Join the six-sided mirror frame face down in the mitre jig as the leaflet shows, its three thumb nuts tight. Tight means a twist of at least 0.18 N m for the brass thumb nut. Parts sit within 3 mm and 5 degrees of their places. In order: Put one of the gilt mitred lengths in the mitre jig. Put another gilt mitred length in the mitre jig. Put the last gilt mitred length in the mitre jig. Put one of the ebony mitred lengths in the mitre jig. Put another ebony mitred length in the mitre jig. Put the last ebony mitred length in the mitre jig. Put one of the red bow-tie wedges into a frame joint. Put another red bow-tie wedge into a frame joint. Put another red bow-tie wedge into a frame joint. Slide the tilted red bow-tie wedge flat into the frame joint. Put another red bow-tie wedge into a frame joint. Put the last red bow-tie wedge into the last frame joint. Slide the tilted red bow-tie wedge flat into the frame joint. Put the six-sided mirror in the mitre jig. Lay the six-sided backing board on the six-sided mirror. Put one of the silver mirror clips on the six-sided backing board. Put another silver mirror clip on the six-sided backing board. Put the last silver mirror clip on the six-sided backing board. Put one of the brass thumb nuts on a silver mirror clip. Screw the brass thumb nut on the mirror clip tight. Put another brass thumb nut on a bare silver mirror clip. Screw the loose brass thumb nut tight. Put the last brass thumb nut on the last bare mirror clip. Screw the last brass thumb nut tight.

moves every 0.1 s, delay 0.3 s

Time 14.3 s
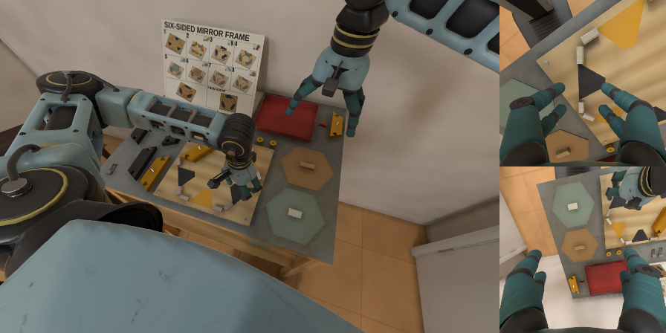C557 R537569324500600500412500547111t519434631i519566631m481566631r481434631e581525263 L492625311500600500435500576050t519533631i519468631m481467631r481533631e418558320 E528557

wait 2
B500504504
B499515516
B497528530
B496538541
B495542544
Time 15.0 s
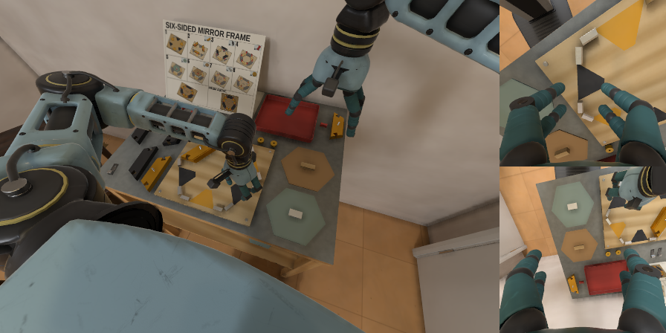C557 R536569324500600500412500547111t519434631i519566631m481566631r481434631e581525262 L492625311500600501435499576050t519533631i519468631m481467631r481533631e418558321 E528557

B496538540
B497526528
B499511514
B504503511
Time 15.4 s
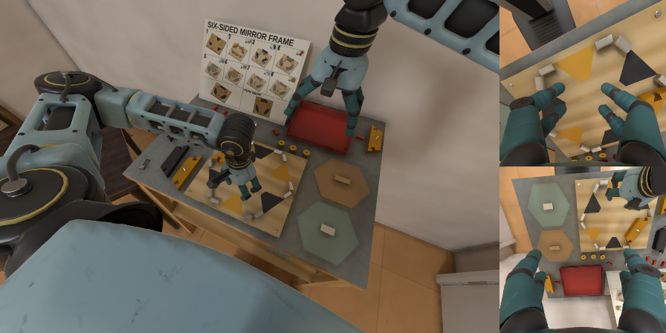C557 R537569324501600500412501547111t519434631i519566631m481566631r481434631e584525259 L492626311500600500435500576050t519533631i519468631m481467631r481533631e422558320 E528557

B512503522
B519507538
B526511553
L494502504 B530513562
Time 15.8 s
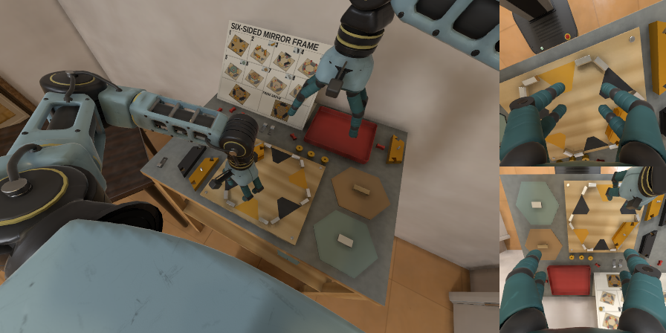C557 R538568324500600500412500547111t519434631i519566631m481566631r481434631e582525262 L493625311500600501436499576050t519533631i519468631m481467631r481533631e419558322 E528557

B532514567
B532514566
B529512561
B524510552
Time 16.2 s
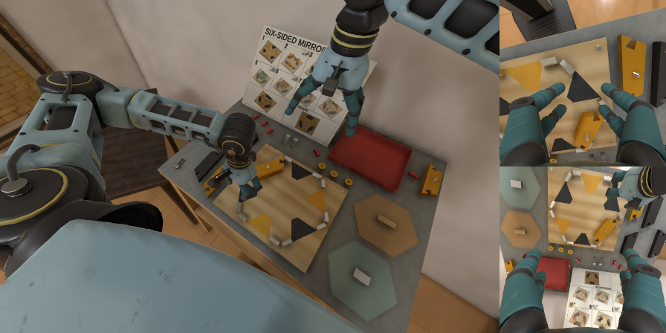C557 R537569324500600499412501547111t519434631i519566631m481566631r481434631e582525258 L493626311500600500435500576050t519533631i519468631m481467631r481533631e421558320 E528557

B519508539
B511505523
hold
hold
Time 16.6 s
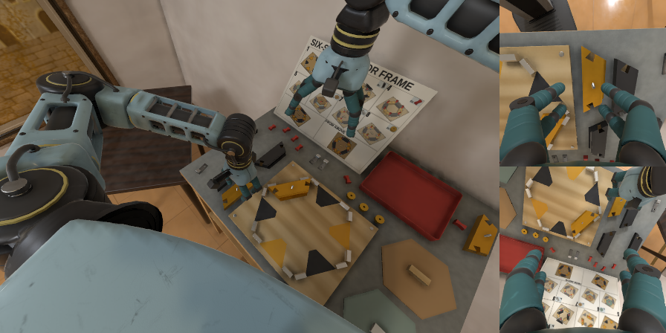C557 R537569324500600500412500547111t519434631i519566631m481566631r481434631e581525259 L492626311500600500435500576050t519533631i519468631m481467631r481533631e419558320 E528557

hold
hold
hold
hold
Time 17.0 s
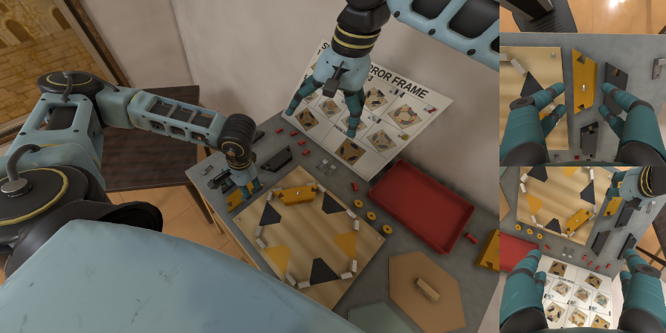C557 R537568324500600500412500547111t519434631i519566631m481566631r481434631e582525262 L493625311500600501436500576050t519533631i519468631m481467631r481533631e418558321 E528557

hold
hold
hold
hold
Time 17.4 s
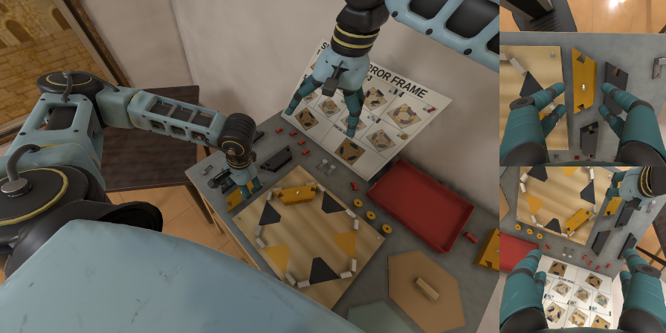C557 R537569324500600500412500547111t519434631i519566631m481566631r481434631e581525262 L492626311500600500435500576050t519533631i519468631m481467631r481533631e418558320 E528557

hold
E499500
E486500
E459501
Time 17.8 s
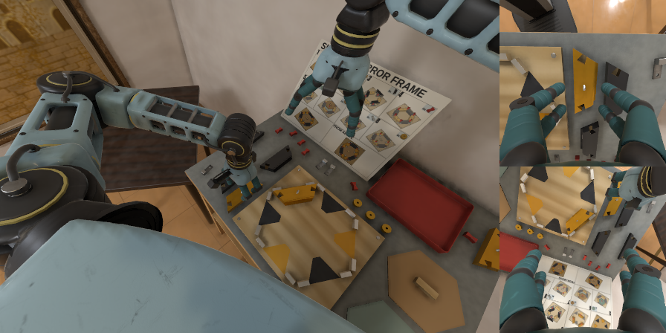C557 R537569324500600500412500547111t519434631i519566631m481566631r481434631e581525263 L492626311500600501436500576050t519533631i519468631m481467631r481533631e418558321 E528557

E427502
E402503
E396503
E410502
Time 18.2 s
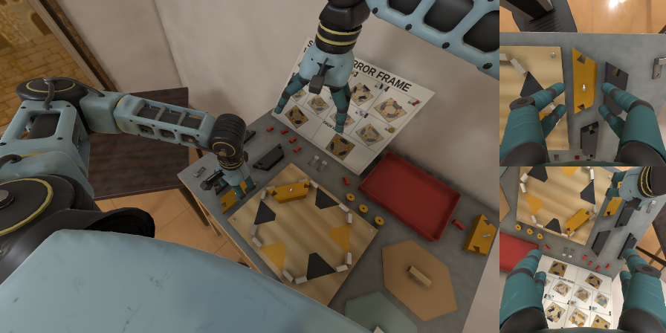C557 R527569327500600500408500539111t519434631i519566631m481566631r481434631e578525270 L485626310500600500429500570050t519533631i519468631m481467631r481533631e409558312 E523557

E441501
hold
hold
hold
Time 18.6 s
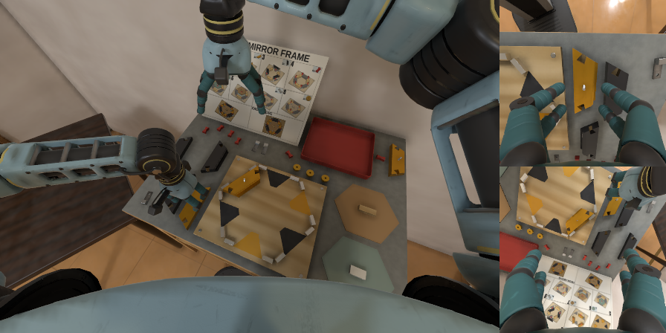C558 R485568331500600500400500498111t519434631i519566631m481566631r481434631e554524299 L453625298500600500406500535050t519533631i519468631m481467631r481533631e383558269 E499558

hold
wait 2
L500506500
L499512501
L500516501
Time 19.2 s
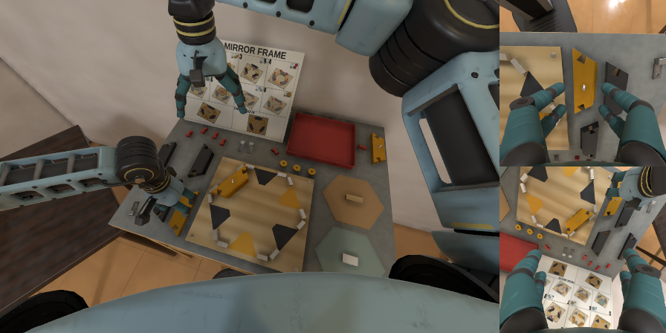C558 R478568330500600500400500491111t519434631i519566631m481566631r481434631e549524302 L448625295500600500404500529050t519533631i519468631m481467631r481533631e381558262 E495558

L500515501
L501510499
L501505499500501500500
L501502499
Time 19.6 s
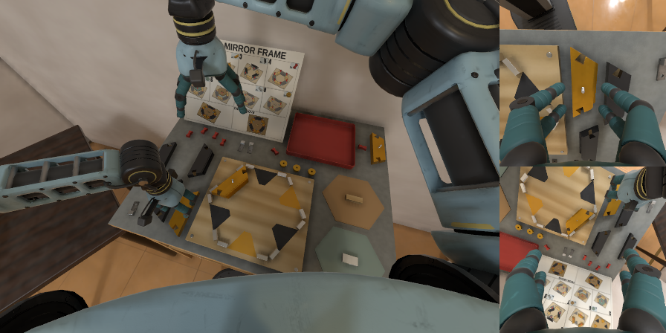C558 R478568330500600500400500491111t519434631i519566631m481566631r481434631e549524303 L448629295500600500404500529050t519533631i519468631m481467631r481533631e381559262 E495558

hold
hold
L501500499
hold
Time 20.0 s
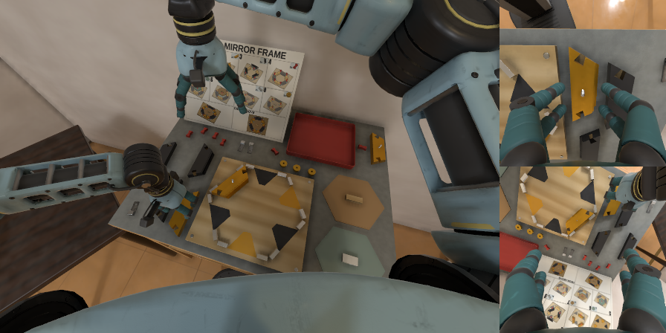C558 R478568330500600500400500491111t519434631i519566631m481566631r481434631e549524303 L448631295500600500404500529050t519533631i519468631m481467631r481533631e381560262 E495558

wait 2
L501505499500499500500
L501511498
L501515498
L501516499
L501514499
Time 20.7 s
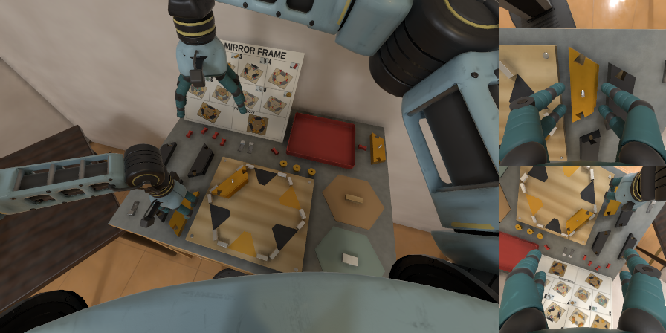C558 R478568330500600500400500491111t519434631i519566631m481566631r481434631e549524303 L448633295500600500404500529050t519533631i519468631m481467631r481533631e381560262 E495558

L501511499t500495500i500505500m500505500r500495500
L501507499
L501504499t500495500i500505500m500505500r500495500
Lt500498500i500501500m500502500r500499500
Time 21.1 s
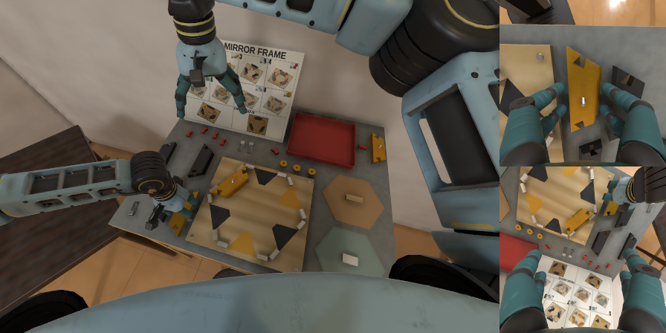C558 R478568330500600500400500491111t519434631i519566631m481566631r481434631e549524302 L448638295500600500404500529050t519533631i519468631m481467631r481533631e382562262 E495558

Lt500492498i500512497m500512497r500488497
Lt500485495i500523493m500522493r500477493
Lt500482494i500527490m500527490r500472490
Lt500484495i500524492m500524492r500476492
L501497499t500486496i500523493m500522493r500478493
L501487499t500487497i500521494m500521494r500479494
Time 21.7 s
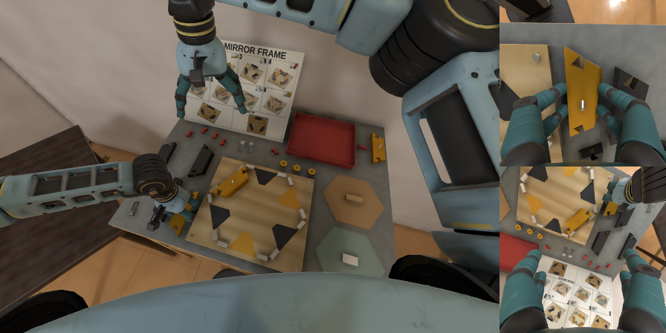C558 R478568330500600500400500491111t519434631i519566631m481566631r481434631e549524303 L448640295500600500404500529038t519527631i519473631m481473631r481527631e382563262 E495558

L502474499500501500500t500488497m500520494r500480494
L508462496500507500500i500520494r500481494
L517458492500515500500i500519494m500519494
L534468485500531500500t500489498r500482495e514491524
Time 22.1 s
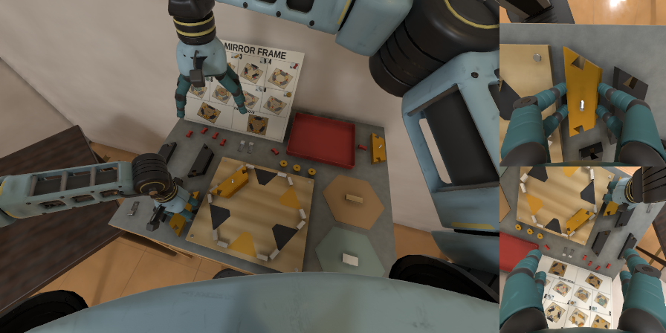C558 R478568330500600500400500491111t519434631i519566631m481566631r481434631e549524302 L448638295500600500404500529037t519526630i519473631m481473631r481526631e382563262 E495558

L549481478500545500500m500519495e527498537
L560491474500555501500e539503547
L564496472500559500500t500489497i500518495m500518495e548507548
L565498470500560500500e556506547
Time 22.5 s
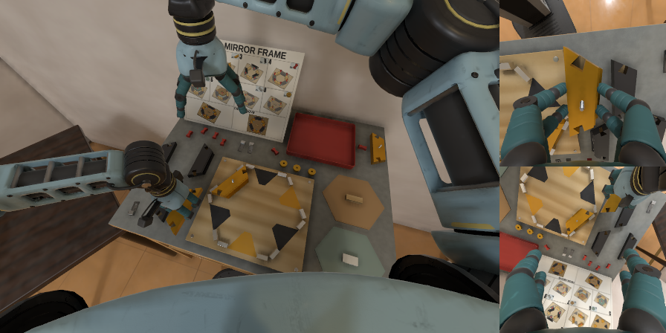C558 R478568330500600500400500491111t519434631i519566631m481566631r481434631e549524303 L453626293500600500410500544038t519527630i519473631m481473631r481526631e383559265 E495558

L565500470499560500500
L563502470499559500500t500490497i500517495m500517495r500483495
L558506473500555499500
L543513480500540499500
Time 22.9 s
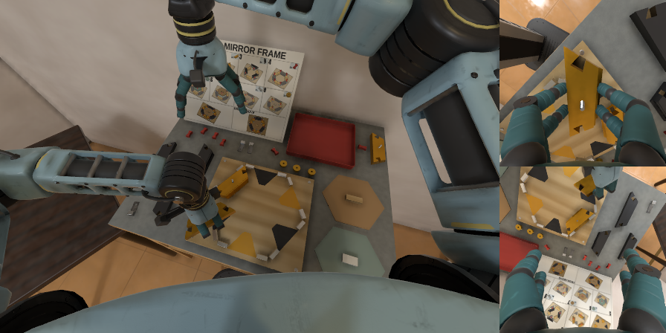C558 R478569330500600500400500491111t519434631i519566631m481566631r481434631e549524302 L473624284500600500457500590038t519527631i519473631m481473631r481527631e398561281 E495558

L526519487500524499500t500489498i500518495m500518495r500482495
L511517494
L504511497500504499500
hold
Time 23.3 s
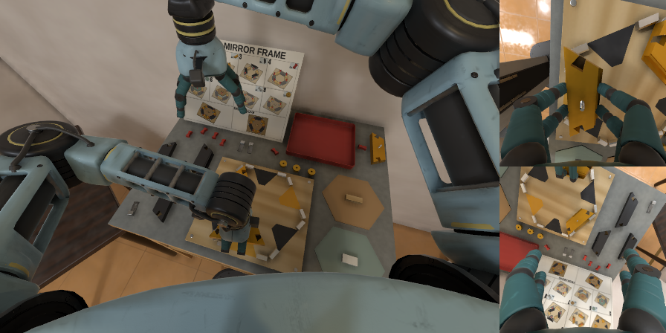C558 R478568330500600500400500491111t519434631i519566631m481566631r481434631e548524302 L492626275499600500519500598038t519527630i519473630m481473631r481527631e419563291 E495558

hold
hold
hold
L500500499
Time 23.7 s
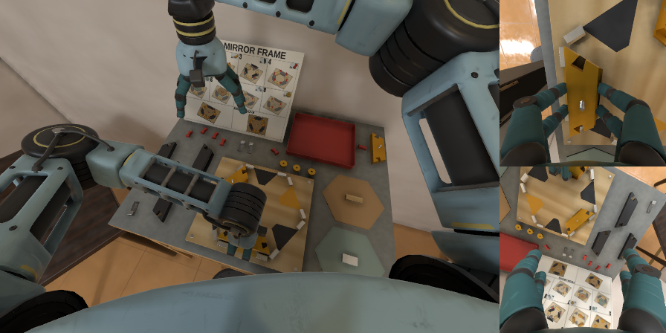C558 R478568330500600500400500491111t519434631i519566631m481566631r481434631e549524302 L496631274500600500529500596038t519527631i519473631m481473631r481527631e423565292 E495558

Lt500490497i500517495m500517495r500483495
hold
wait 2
Lt500489498i500518495m500518495r500482495
L500500499
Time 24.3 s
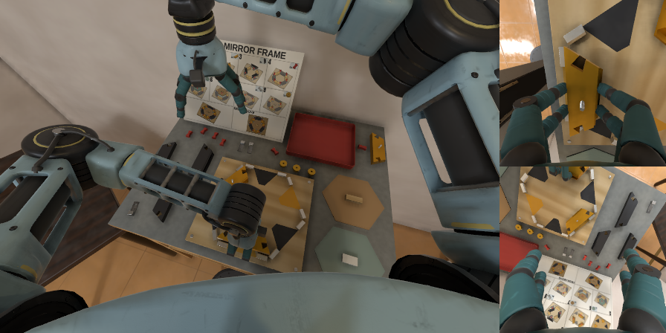C558 R478568330500600500400500491111t519434631i519566631m481566631r481434631e549524302 L495631274500600500529500596038t519527630i519473630m481473631r481527631e423565292 E495558

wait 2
L499504499
L499507499
L499510499
L500510499
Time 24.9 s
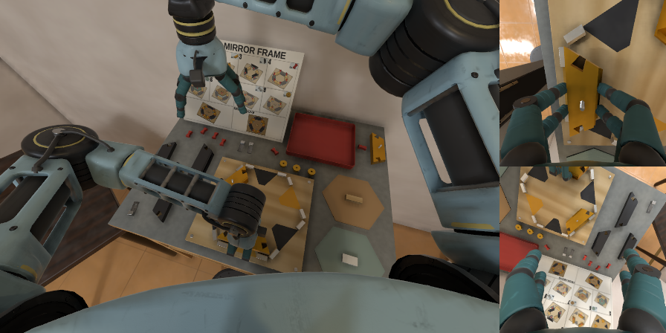C558 R478568330500600500400500491111t519434631i519566631m481566631r481434631e549524302 L495631274500600500529500596038t519527631i519473631m481473631r481527631e422565292 E495558

L500508498t500490497i500517495m500517495r500483495
L500507497
L500505497
L500505498
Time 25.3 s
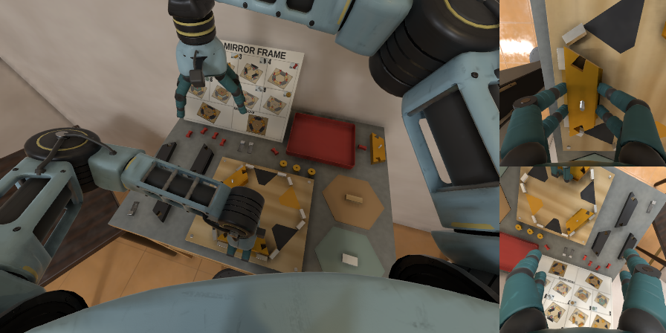C558 R478568330500600500400500491111t519434631i519566631m481566631r481434631e549524302 L495635274500600500529500596038t519527631i519473631m481473631r481527631e422567291 E495558

Lt500489498i500518495m500518495r500482495
Lt500488497i500519494m500519494r500481494
hold
hold
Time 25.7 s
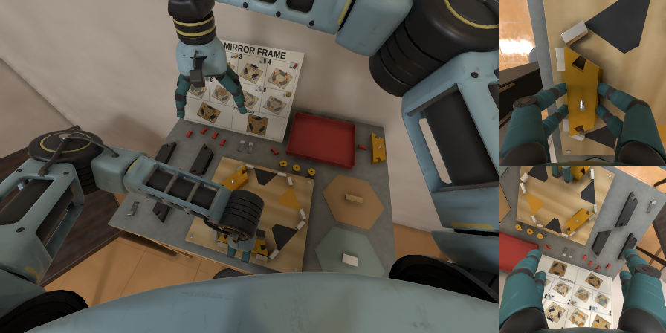C558 R478569330500600500400500491111t519434631i519566631m481566631r481434631e549524302 L495637273500600500529500596038t519527630i519473630m481473631r481527631e422568291 E495558

R514505501500501500500t500512500i500488500m500488500r500512500 Lt500494499i500510498m500509498r500490498
R528510504500502499500 Lt500499500i500499500m500499500r500499500
R545517507500504499500t500511500i500489500m500489500r500511500 Lt500502500i500498500m500498500r500502500
R556521509500504499500t500510499i500490499m500490499r500510499 Lt500504500i500496500m500496500r500504500
R563525510499505499500t500511500i500489500m500489500r500510500e555511498 L500499499t500506500i500493500m500493500r500506500
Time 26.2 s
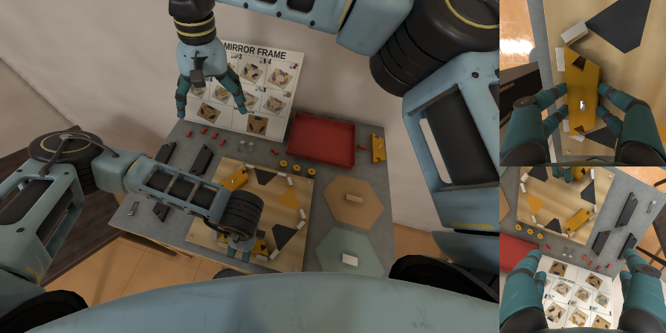C558 R479569330500600500400500491111t519436631i519564631m481564631r481436631e550525303 L495637273500600500529500596038t519527630i519473630m481473630r481527631e423568291 E495558

R565525510499505498500t500511500i500489500m500489500r500511500 L500498499t500507500r500507500
R566526510499505498500t500512500i500489500m500489500r500511500 L500495499t500504500r500504500
R565526510499505498500t500512500i500489500m500489500r500511500 L500491499
R566526510499505498500t500505500i500489500m500489500r500511500 L500481499
